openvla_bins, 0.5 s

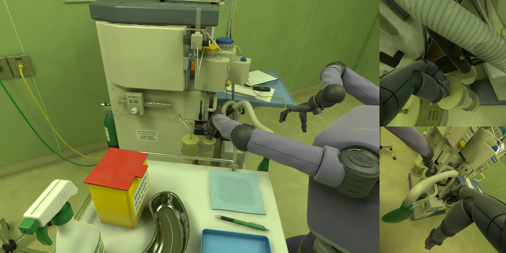R 443 -10 971, -3 83 55, -62 -45 64, 83, tips 17 -11 104, 26 92 107, 7 92 107. L 108 58 1229, -3 83 56, 35 53 -77, 2, tips 17 -32 105, 26 -50 107, 7 -50 107. Camera 1459, 3 -83 -55

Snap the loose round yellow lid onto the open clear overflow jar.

128 128 128 128 128 128 255 128 128 128 128 128 128 128 128 128 123 137 140 128 128 128 0 128 128 128 128 127 128 128 128 128
